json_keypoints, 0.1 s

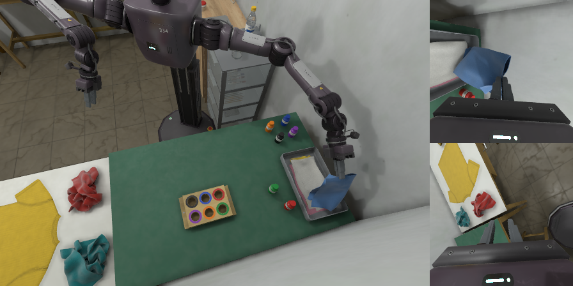R 433 -243 207, 49 -9 -87, -87 -11 -48, 28. L 480 863 231, 76 40 -51, 45 23 86, 3. Base. Camera 875 442 996, -45 -10 -89, -27 96 3
{"right": {"points": [373.5, -232.2, 311.3, 453.7, -240.2, 219.2, 411.7, -245.6, 195.8]}, "left": {"points": [388.4, 815.5, 291.9, 485.1, 865.7, 240.4, 474.9, 860.4, 221.0]}, "base": [0.0, 0.0, 0.000]}

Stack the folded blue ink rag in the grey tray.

{"left": {"points": [381.4, 809.4, 288.5, 474.5, 859.6, 230.9, 464.7, 854.4, 214.1]}, "base": [-0.1, 0.1, 0.000]}
